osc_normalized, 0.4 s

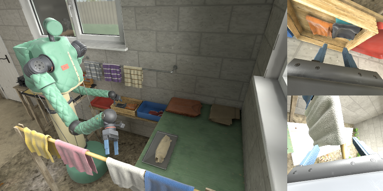R 866 -548 1209, 40 -70 -59, -1 -64 77, 100. L 285 491 774, 0 62 -79, -100 -6 -5, 46. Base. Camera 1306 -1072 1974, -34 78 -53, 93 37 -6

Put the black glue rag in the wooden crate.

[0.037, -0.092, -0.046, 0.000, 0.000, 0.000, -0.82, 0.000, 0.000, 0.000, 0.000, 0.000, 0.000, 0.16, 0.000, 0.000, 0.000]
